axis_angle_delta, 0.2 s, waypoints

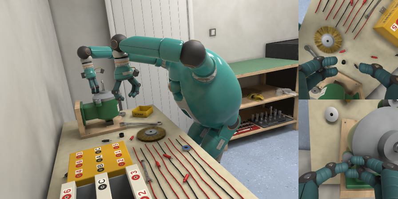R 611 -65 985, -7 10 -99, -14 98 11, 0, tips 0 -9 129, 12 12 132, -12 0 127. L 488 276 1020, 1 0 -100, 86 51 1, 38, tips 0 28 129, 12 -27 130, -12 -27 130. Base. Camera 630 1170 1282, -25 -92 -29, -95 29 -12

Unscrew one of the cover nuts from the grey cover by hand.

right position: 0.0 0.5 -0.3; rotation: 0.07 -0.11 0.99 29.7; thumb: 0.0 1.2 -0.7; index: 0.0 -1.5 -0.9; middle: 0.0 -0.2 -0.2
left position: 0.0 0.0 0.0; thumb: 0.0 0.0 0.0; index: 0.0 0.0 0.0; middle: 0.0 0.0 0.0
base: 0.0 0.0 0.0
